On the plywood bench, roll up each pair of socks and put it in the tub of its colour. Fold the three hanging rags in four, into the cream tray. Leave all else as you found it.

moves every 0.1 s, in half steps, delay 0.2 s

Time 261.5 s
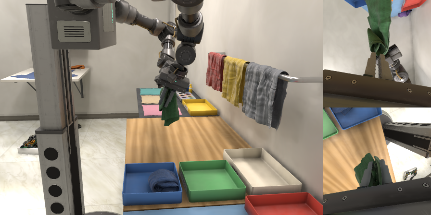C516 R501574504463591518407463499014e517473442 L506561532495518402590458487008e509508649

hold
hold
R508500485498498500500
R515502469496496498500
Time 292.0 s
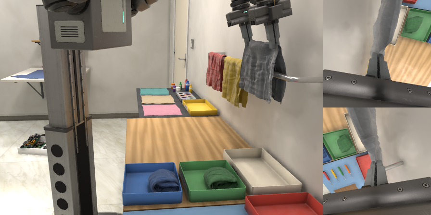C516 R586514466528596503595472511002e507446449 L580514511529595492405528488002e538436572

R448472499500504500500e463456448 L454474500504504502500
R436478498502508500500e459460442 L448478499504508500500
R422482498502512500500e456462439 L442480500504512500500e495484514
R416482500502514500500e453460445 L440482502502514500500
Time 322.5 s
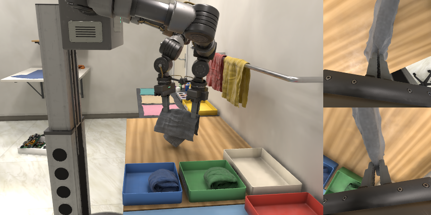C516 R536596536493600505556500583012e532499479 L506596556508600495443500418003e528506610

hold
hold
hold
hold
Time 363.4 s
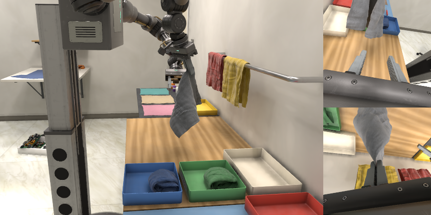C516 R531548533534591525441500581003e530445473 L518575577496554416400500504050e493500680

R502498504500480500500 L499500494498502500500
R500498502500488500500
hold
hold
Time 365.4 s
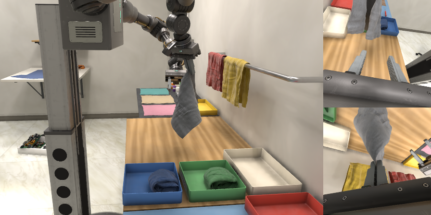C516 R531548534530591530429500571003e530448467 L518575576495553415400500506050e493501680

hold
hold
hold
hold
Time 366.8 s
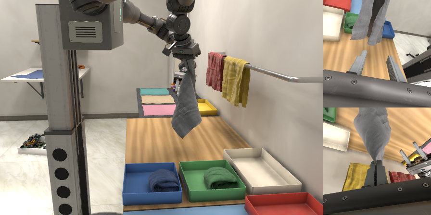C516 R531548534530591530429500571003e530448467 L526577567480548415402487516047e506505666

L508514459494514516500e540518436
L506516456496512516500e536518435
L502516456497510514500e530516441
L500516458497510512500e522524444
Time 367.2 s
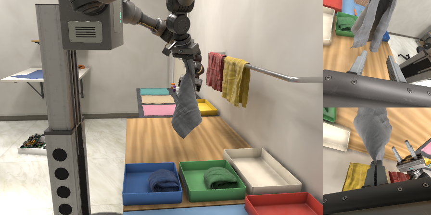C516 R531548534530591530429500571003e530448467 L528580560469543416405479525047e512508657

L494516459e514522455
L488516459
L482518460
L478518462
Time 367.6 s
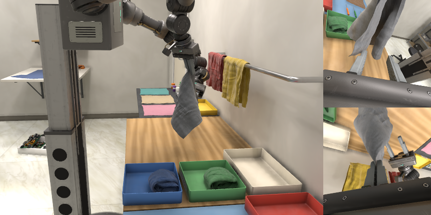C516 R531548534530591530429500571003e530448467 L528583551460539417409472531047e517512645

L481516470
L484510478
L491506487
hold
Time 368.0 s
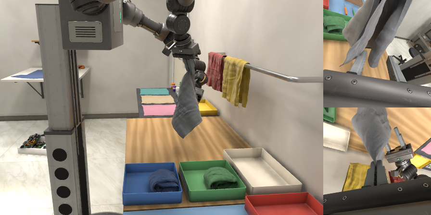C516 R531548534530591530429500571003e530448467 L524586545460539417409472531047e517516641

hold
hold
hold
hold
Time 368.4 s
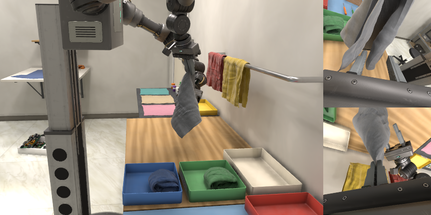C516 R531548534530591530429500571003e530448467 L523587543460539417409472531047e517516641

hold
hold
hold
hold
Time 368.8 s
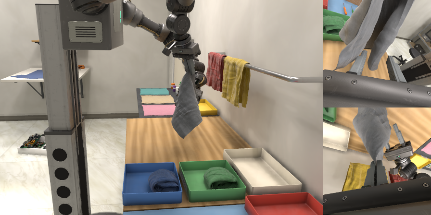C516 R531548534530591530429500571003e530448467 L523587544460539417409472531047e517516641

hold
hold
hold
hold
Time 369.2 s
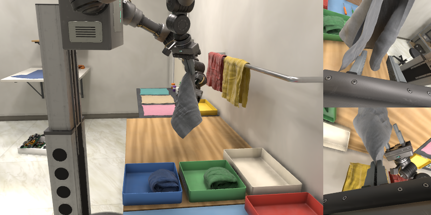C516 R531548534530591530429500571003e530448467 L523587544460539417409472531047e517516641

hold
hold
hold
hold
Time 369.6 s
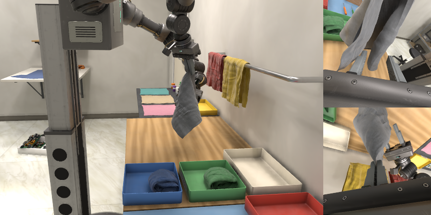C516 R531548534530591530429500571003e530448467 L523587544460539417409472531047e517516641

hold
L502498502500500502493
L506498503500500502483
L508498503500500500500
L508498503
hold
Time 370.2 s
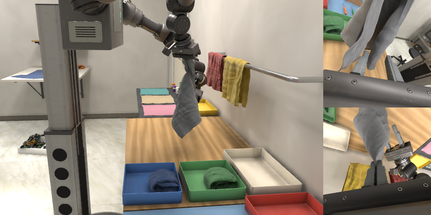C516 R531548534530591530429500571003e530448467 L524587544460538417409472531030e517516641

hold
hold
L498500500500500500490
hold
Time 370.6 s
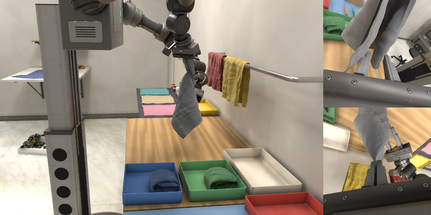C516 R531548534530591530429500571003e530448467 L525586544460539417409472531030e517516641

hold
hold
L500500500500500500490
hold
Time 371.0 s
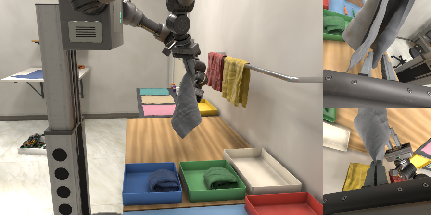C516 R531548534530591530429500571003e530448467 L525586544460539417409472531020e517516641

hold
hold
L500498500500500500495
L500498500500500500495
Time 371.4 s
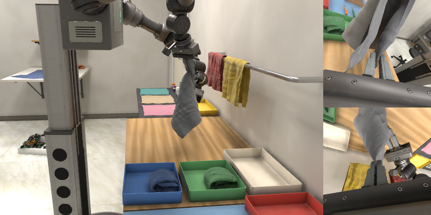C516 R531548534530591530429500571003e530448467 L525586544460539417409472531010e517516641

hold
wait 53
L500500500500500500505
hold
L500500500500500500495
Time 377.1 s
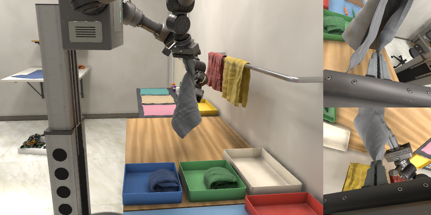C516 R531548534530591530429500571003e530448467 L525586544460539417409472531003e517516641

hold
hold
hold
hold
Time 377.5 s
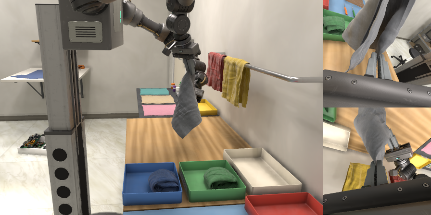C516 R531548534530591530429500571003e530448467 L525586544460539417409472531002e517516641

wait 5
R500500500500508500500 L500500502502500496500
R500502498500516502500 L499500506503502492500
R500504496500526502500 L501498510505504488500
R500504496500532502500e495484548 L503496512508504485500
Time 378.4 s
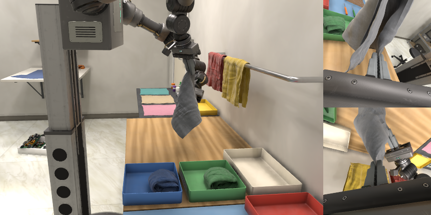C516 R531548534531591529433500574003e530447468 L525586545460540418409474531002e517515641

R500506496500538502500 L505496513508504483500
R501506494498538504500 L505496513508504483500
R501506492498540504500 L505496513508504483500
R501506492498540504500 L507496511510504481500
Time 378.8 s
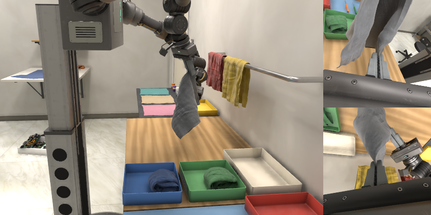C516 R532549533535591521451499587003e530445477 L525586547463548421407482532002e518511643

R499508492500540504500 L507496511510504481500
R499508492500540502500 L507494509508504483500
R499508490500538502500 L507494509508504483500
R499508490500538502500 L509494507508504483500e508470503
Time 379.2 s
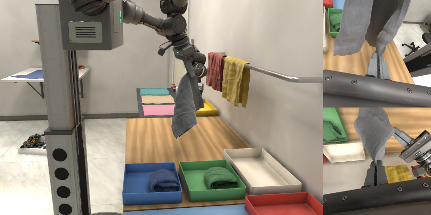C516 R532551531536592512473499596003e529444484 L527585549467556424406490534002e519507645

R497508490500540504500 L509494507508504483500e510470499
R497508490500542504500 L511494507508504483500
R497508490498540504500e495498530 L510494505508504481500
R497508490498538504500e495500528 L509494507510504483500
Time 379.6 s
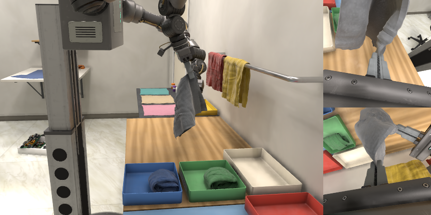C516 R531552529536593500502499600003e528444492 L529584550472564428407500536002e521501645

R499508492500538502500e498502520 L510492505510504483500
R497508492504538502500e499504512 L512492503510504485500
R497510490508540503500 L512492501511502485500
R497510490510538503500 L514492501513502487500
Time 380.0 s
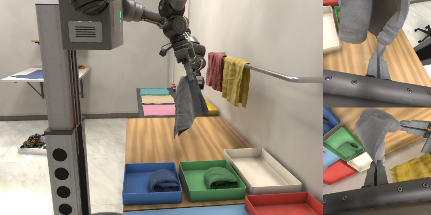C516 R531554528533594492527499596003e527445496 L531583552478571433408508539002e522496645

R497512488512538501500 L516492502515500487500
R497510488510538501500 L516492502515500489500
R495510487510538501500 L516490502513500489500
R495510489510538501500 L518488502513502489500
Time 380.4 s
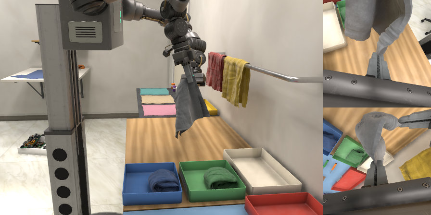C516 R530556525530595490550493586003e529447494 L534581552484578440409512540002e525491642

R495512489510538501500 L518490502513502487500
R495512487510538501500 L518488500515500487500
R497512486512538501500 L518490498515500489500
R497510486512536501500 L520488498513500489500
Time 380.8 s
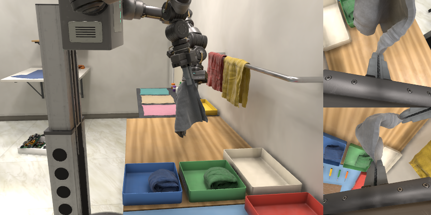C516 R530558523526596489570489570003e530450491 L537579552490584447411516542002e527486639

R495512485512536501500e504506482 L520490500513500489500
R495512485510538501500e504508484 L520488500513500487500
R495510487510538501500 L520488500515500487500
R495510487510538501500 L518490500515502487500
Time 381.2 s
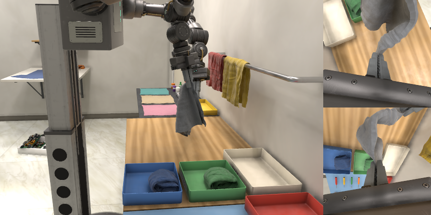C516 R529560521523597490585485550003e531451488 L541577552496589455412518543002e529481634

R497510488510538499500 L518490498513502489500
R497512486510538499500 L517492496511502489500
R497512488508538497500 L518490496511502489500
R497512488507538495500 L516492498509502489500
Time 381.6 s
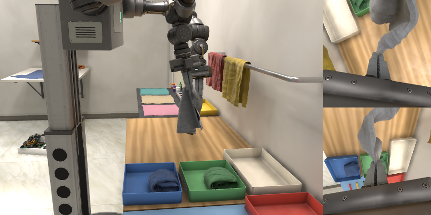C516 R528562519521597490594482528003e532454484 L544575552502593462413520546002e530478630

R499510488505538492500 L516490498509504489500
R499510488505538492500 L516492498509504489500e505476470
R499510488505538492500 L517490494509504489500e505476470
R497512486505538492500 L519492494509502489500
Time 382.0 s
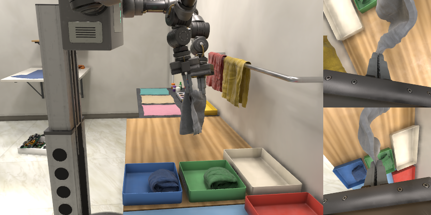C516 R528565516522597489597478500003e533457483 L548574551509595469416524549002e531474624

R497512486505538492500e501508512 L517492492509502489500
R497512488505538492500 L517492494509504489500
R499510490505538492500 L517492492509504489500
R499510488505538492500 L517492494509504489500
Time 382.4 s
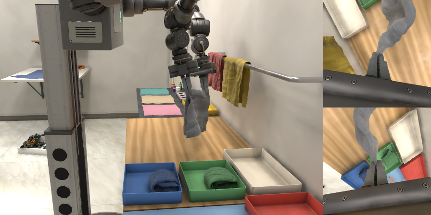C516 R528567513524596486594474478003e533459484 L551572550514595474419527552002e532471620

R497512488505538492500 L517494492509502489500
R497512486505538492500 L517494492509502489500
R499508488505532494500 L513494491507502491500
R499506492502524496500 L511494495505502492500
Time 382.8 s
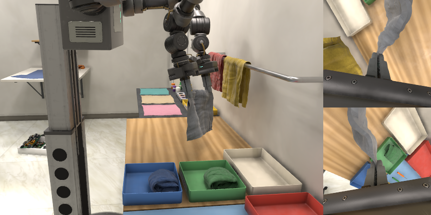C516 R527569511525595483582470452003e533462485 L554571548521595479422529556002e532469612

R498504496502512498500 L506498497503502494500
R498502500500504498500 L502500498
hold
hold
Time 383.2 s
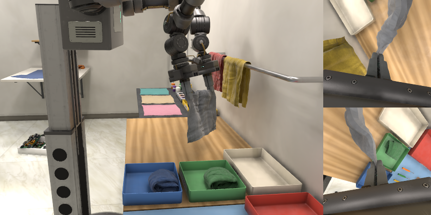C516 R527570510525595481576469443003e534463485 L556570547525595481424531557002e532468610

hold
hold
hold
hold
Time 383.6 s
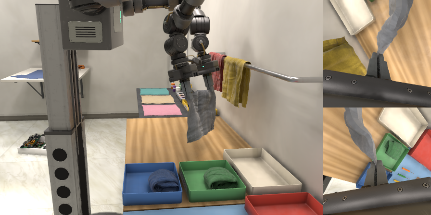C516 R527570510525595481576469443003e534463486 L556570547525595481424531557002e532468610

hold
hold
hold
hold
